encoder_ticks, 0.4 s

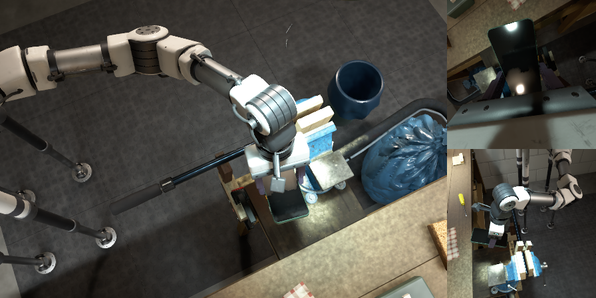R joints 4 80 56 79 -75 -99 -154, 718 -432 177, 3 -36 -93, -98 19 -11, 70. Torso joints 639. Camera 536 -547 955, 13 28 -95, 90 -43 0
2095,2955,2687,2945,1197,917,300,70,639

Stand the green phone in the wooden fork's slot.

1990,2756,2505,3167,1200,1146,251,60,640
